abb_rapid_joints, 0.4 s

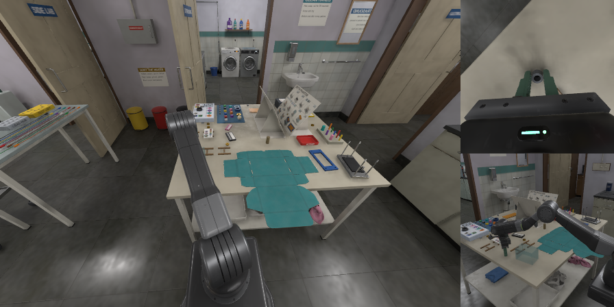R joints -21 71 34 0 74 -36, 763 195 16, 0 0 -100, 84 -55 0, 23. Torso joints 443. Base. Head -4 40. Camera -82 -5 674, 76 -5 -65, -7 -100 0
MoveAbsJ [-20.7,71.4,34.5,-0.1,74.0,-36.2], vmax, fine, tool0;
g_MoveTo 23.0;
Set_torso [442.9];
Set_base [0.0,0.0,0.0];
Set_head [-4.0,40.1];

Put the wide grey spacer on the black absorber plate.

MoveAbsJ [-20.7,71.2,34.5,-0.1,74.2,-36.2], vmax, fine, tool0;
g_MoveTo 0.0;
Set_base [0.0,-0.1,0.0];
Set_head [-3.9,40.1];
